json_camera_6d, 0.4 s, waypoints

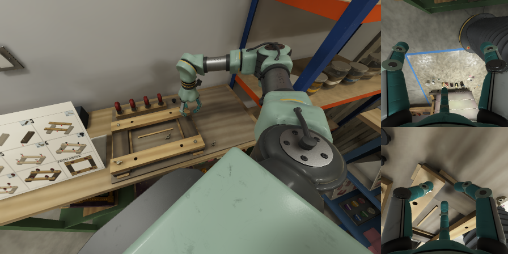R -9 -87 720, -1 61 79, 43 72 -55, 48, tips 0 -34 147, 27 15 147, -27 16 147. L -510 276 185, 0 61 79, 74 -53 41, 142, tips 0 82 147, 71 -41 147, -71 -41 147. Base. Head -42 52. Camera 599, 0 -61 -79
{"right": {"position": [-0.009, -0.087, 0.720], "rotation": [0.903, -0.338, 0.265, 0.430, 0.718, -0.547], "gripper": 0.048, "thumb": [0.000, -0.034, 0.147], "index": [0.027, 0.015, 0.147], "middle": [-0.027, 0.016, 0.147]}, "left": {"position": [-0.510, 0.276, 0.185], "rotation": [-0.675, -0.582, 0.453, 0.738, -0.533, 0.414], "gripper": 0.142, "thumb": [0.000, 0.082, 0.147], "index": [0.071, -0.041, 0.147], "middle": [-0.071, -0.041, 0.147]}, "base": [0.000, 0.000, 0.000], "head": [-0.741, 0.908]}

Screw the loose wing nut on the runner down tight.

{"right": {"position": [-0.043, -0.076, 0.712], "rotation": [0.832, -0.435, 0.344, 0.554, 0.658, -0.510], "gripper": 0.045, "thumb": [0.000, -0.029, 0.146], "index": [0.027, 0.016, 0.146], "middle": [-0.027, 0.016, 0.147]}, "left": {"position": [-0.509, 0.276, 0.185], "rotation": [-0.675, -0.583, 0.452, 0.738, -0.533, 0.414], "gripper": 0.142, "thumb": [0.000, 0.082, 0.147], "index": [0.071, -0.041, 0.147], "middle": [-0.071, -0.041, 0.147]}, "base": [0.000, 0.000, -0.001], "head": [-0.741, 0.908]}
